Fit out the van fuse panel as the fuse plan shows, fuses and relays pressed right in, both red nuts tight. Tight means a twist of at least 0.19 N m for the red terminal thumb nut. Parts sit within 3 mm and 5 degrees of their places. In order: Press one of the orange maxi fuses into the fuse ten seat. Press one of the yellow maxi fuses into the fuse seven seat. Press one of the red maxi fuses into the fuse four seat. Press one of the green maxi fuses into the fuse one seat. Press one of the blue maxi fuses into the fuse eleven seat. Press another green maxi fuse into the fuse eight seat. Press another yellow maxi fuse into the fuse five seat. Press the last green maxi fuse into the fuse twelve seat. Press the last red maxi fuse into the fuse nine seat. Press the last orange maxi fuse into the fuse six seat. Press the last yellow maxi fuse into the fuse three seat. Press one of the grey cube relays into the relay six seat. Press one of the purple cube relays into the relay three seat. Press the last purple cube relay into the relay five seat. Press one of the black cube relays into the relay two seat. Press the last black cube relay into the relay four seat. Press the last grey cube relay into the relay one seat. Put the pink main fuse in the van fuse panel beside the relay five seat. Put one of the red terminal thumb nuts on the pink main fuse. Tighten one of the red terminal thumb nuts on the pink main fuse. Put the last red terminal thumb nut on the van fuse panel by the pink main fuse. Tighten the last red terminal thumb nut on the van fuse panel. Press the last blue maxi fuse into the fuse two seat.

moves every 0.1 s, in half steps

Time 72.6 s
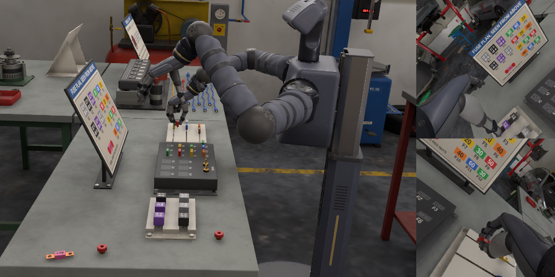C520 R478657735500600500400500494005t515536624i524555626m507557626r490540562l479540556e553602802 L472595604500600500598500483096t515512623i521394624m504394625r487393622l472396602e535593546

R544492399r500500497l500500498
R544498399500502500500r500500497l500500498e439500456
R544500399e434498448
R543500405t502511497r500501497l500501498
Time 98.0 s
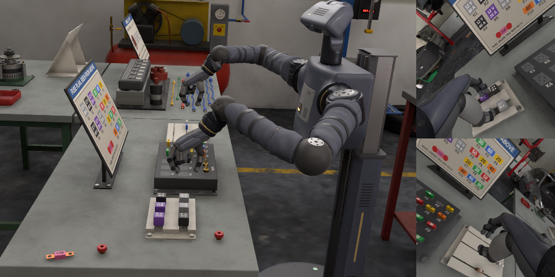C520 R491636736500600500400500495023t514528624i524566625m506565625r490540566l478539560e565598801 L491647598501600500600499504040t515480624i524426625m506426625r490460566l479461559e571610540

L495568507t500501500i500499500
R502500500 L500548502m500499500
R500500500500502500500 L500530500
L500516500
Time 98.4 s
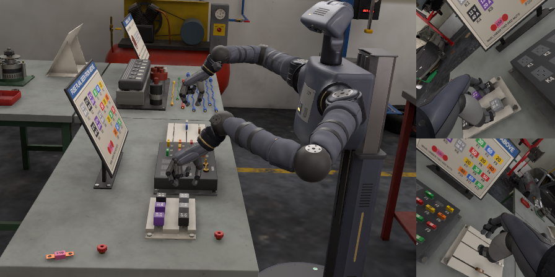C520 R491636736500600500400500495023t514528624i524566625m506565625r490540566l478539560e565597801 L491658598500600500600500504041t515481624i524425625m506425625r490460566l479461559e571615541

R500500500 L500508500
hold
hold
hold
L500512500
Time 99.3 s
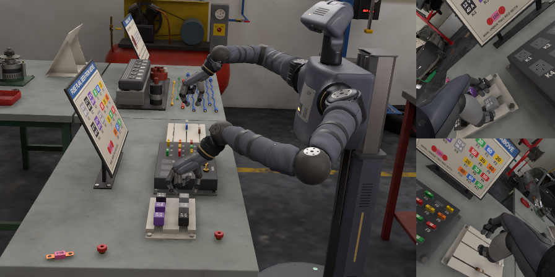C520 R491636736500600500400500495023t514528624i524566625m506565625r490540566l478539560e565597801 L491667599500600500600500504040t515481624i524426625m506426625r490460566l479461559e572618541

L500524500t500497500i500502500m500503500
L500512500t500496500i500504500m500505500
L500506500t500497500
Lt500497500i500504500m500505500
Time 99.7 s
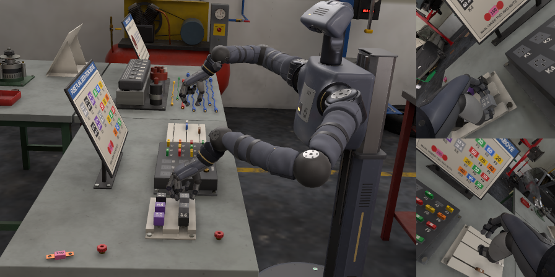C520 R491636736500600500400500495023t514528624i524566625m506565625r490540566l478539560e565597801 L491670599500600500600500504031t515476624i524429625m506430625r490460566l479461559e572619541

Lt500496500i500504500m500505500
Lt500499500i500504500m500499500
L502498500t500498500i500501500m500502500
L502486500t501490498i499504499m500505498r500499498l500499499
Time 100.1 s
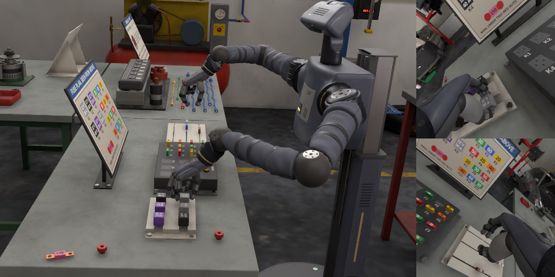C520 R491636736500600500400500495023t514528624i524566625m506565625r490540566l478539560e565597801 L491670599500600500600500504028t515475625i524432626m506432626r490460566l479461559e572619541

L500468502t501483495i499507498m500510497r500500497l500500497
L500446516t501481494i499509497m500510496l501500497
L497432534t501480494i499510497m500511496r500500497l501500497
L494444563r500500497
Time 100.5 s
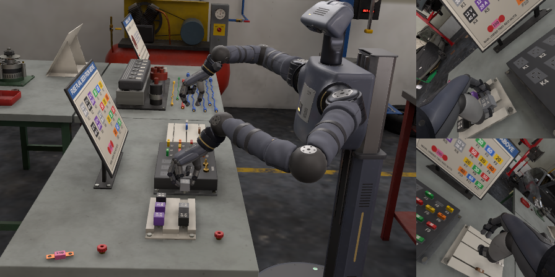C520 R491636736500600500400500495023t514528624i524566625m506565625r490540566l478539560e565597801 L490658604500600500600500504025t515473624i524433625m507433625r491460562l479461556e569616542

L493468587m499511496l500500498e434496541
L492486599r499500497l500500498
L492496601
L494500601r500499497l500499498
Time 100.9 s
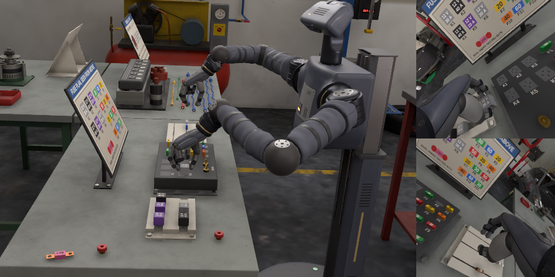C520 R491636736500600500400500495023t514528624i524566625m506565625r490540566l478539560e565597801 L489656625500600500600500504025t515473624i524433625m506433625r490460559l479460554e554617553

L494500599
L494500599e439502573
L494500601r499499499l500499499
L494498595
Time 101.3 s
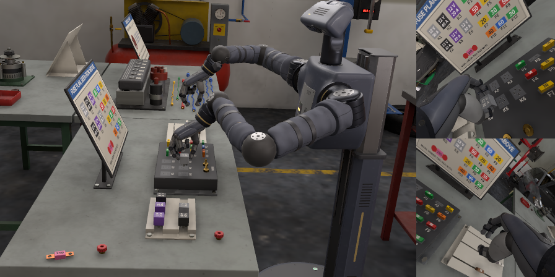C520 R491636736500600500400500495023t514528624i524566625m506565625r490540566l478539560e565597801 L488656644500600500600500504025t515473624i524433625m506433625r490459557l479459552e541619570

L495500587
L495502573r500499499l500499499
L496506557
L498508536
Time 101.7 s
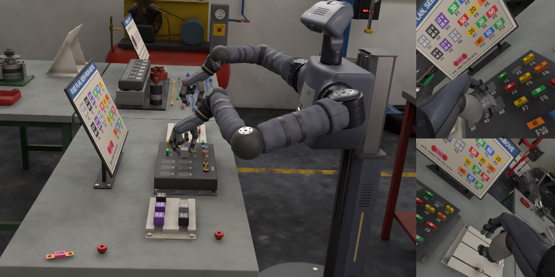C520 R491636736500600500400500495023t514528624i524566625m506565625r490540566l478539560e565597801 L487657662500600500600500504025t515473624i524433625m506433625r490458556l478458551e534620584

L500510518
L501510506
L500508502
L500506500
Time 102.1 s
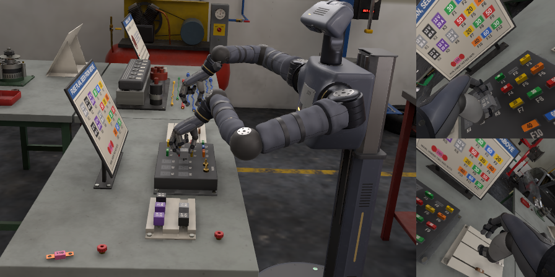C520 R491636736500600500400500495023t514528624i524566625m506565625r490540566l478539560e565597801 L487658663500600500600500504025t515473624i524433625m506433625r490458556l478458551e534621587

hold
hold
hold
L500504500500502500500e500494496
L500512500498504498500
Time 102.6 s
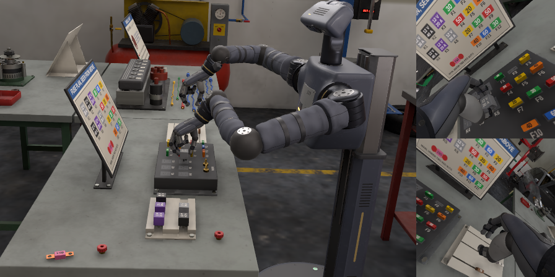C520 R491636736500600500400500495023t514528624i524566625m506565625r490540566l478539560e565597801 L487659663500600500600500503025t515473624i524433625m506433625r490458556l478458551e534621586

L500516500
L500516500
L500510500
hold
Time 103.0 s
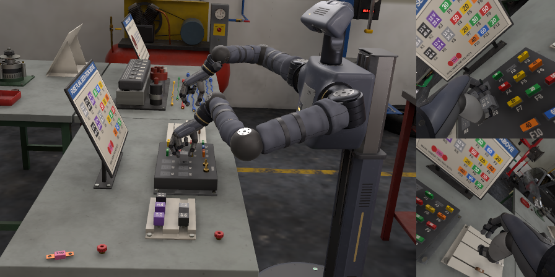C520 R491636736500600500400500495023t514528624i524566625m506565625r490540566l478539560e565597801 L487661663500600499600500502025t515473624i524433625m506433625r490458556l478458551e534622586

hold
L500512498t503477493i498511498m500512496r500499500
L500520498t503471489i498514496m500515494
L500524498t503470489i498515496
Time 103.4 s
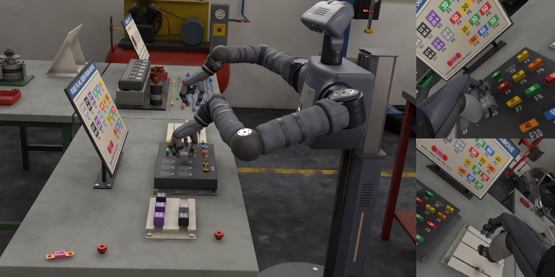C520 R491636736500600500400500495023t514528624i524566625m506565625r490540566l478539560e565597801 L487662664500600499600500502024t516473624i523433625m507434625r490457556l478458551e534622586

L500528498m499515494
L500530498
L500528498500500498500
L500524498
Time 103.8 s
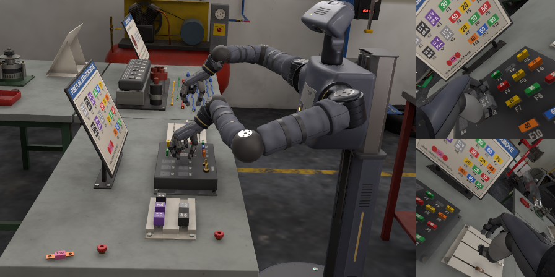C520 R491636736500600500400500495023t514528624i524566625m506565625r490540566l478539560e565597801 L487663664500600500600501502024t515473624i523434625m506434625r490457556l478458551e534623586

hold
hold
L500512498t501484496i499507498m500508498
L500502498t501500500i500501500m500501500
L500500498t500502500i500499500m500499500
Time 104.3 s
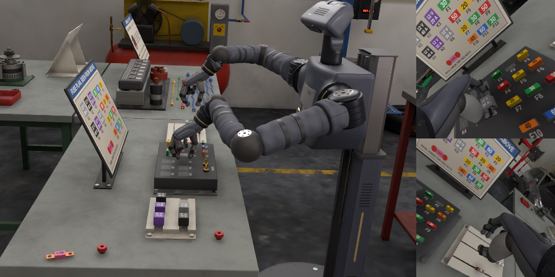C520 R491636736500600500400500495023t514528624i524566625m506565625r490540566l478539560e565597801 L487663663500600499600500502025t515474624i523433625m507433625r490457556l478458551e534623586

L500496498t500502500i500497500m500497500
L502482496t500503500i500496500m500496500
L499468486t500506500i500493500m500493500r500501502l500501501
L493464454i500495500m500495500r500502504l501502505
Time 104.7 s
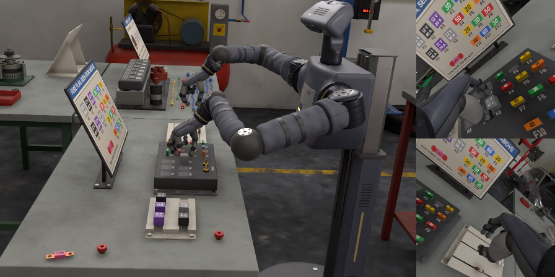C520 R491636736500600500400500495023t514528624i524566625m506565625r490540566l478539560e565597801 L486659661501600499600499502037t515479624i523427625m507427625r490458557l478459552e534621585

L490470423r500501503l500501503e523478433
L486484401t500501500m500499500r500501507l501502504e534482422
L485494393r500501505l501502503e544490419
L485498389r500501505l501502503e550494423
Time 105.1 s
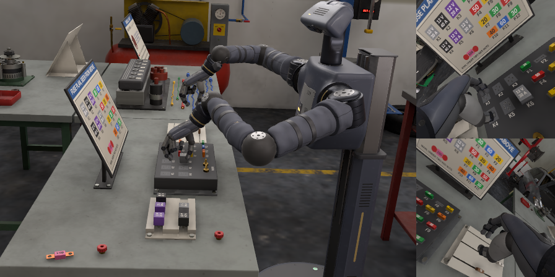C520 R491636736500600500400500495023t514528624i524566625m506565625r490540566l478539560e565597801 L483656639501600499600499502041t515481624i523426625m507425625r490460564l479461557e541618570

L485500391l500500502e555490424
L485500391502498500500
L485500389l500500501
L485500389500498502500l500500501
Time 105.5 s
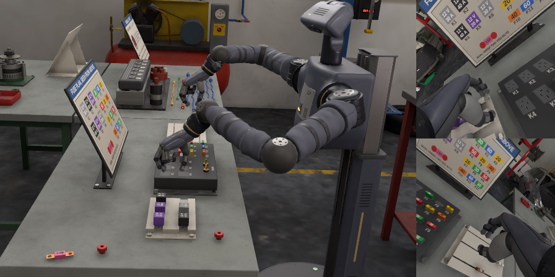C520 R491636736500600500400500495023t514528624i524566625m506565625r490540566l478539560e565597801 L480655619501600500600499503041t515481624i523426625m507425625r490460566l479461558e553616554

L485500391
L485500391
L485500393500498500500e545486465
L486504405e539488472
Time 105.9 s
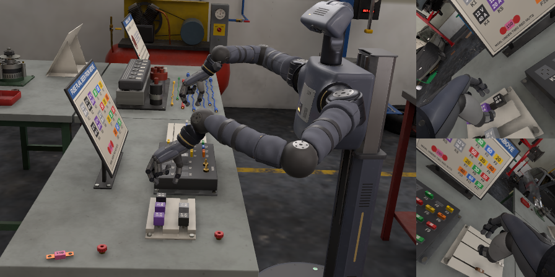C520 R491636736500600500400500495023t514528624i524566625m506565625r490540566l478539560e565597801 L476656595500600500600500504041t515481624i523426625m507425625r490460566l478461559e564614545

L488506423e528492481
L493512448
L497516472
L499514490
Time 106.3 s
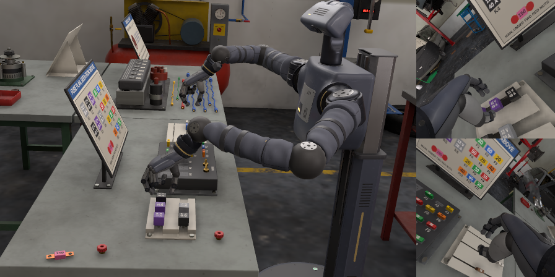C520 R491636736500600500400500495023t514528624i524566625m506565625r490540566l478539560e565598801 L474658582500600500600500504041t515481624i523426625m507425625r490460566l478461559e568614542

L500510496
L500506500
hold
hold
hold
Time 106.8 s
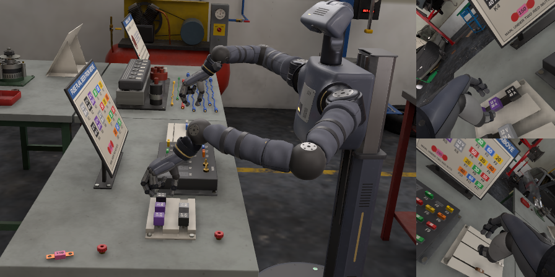C520 R491636736500600500400500495023t514528624i524566625m506565625r490540566l478539560e565597801 L474659582500600500600500504041t515481624i523426625m507425625r490460566l478461559e568614542

L498512500
L498526500
L498540500
L498546500t500497500i500503500m500503500
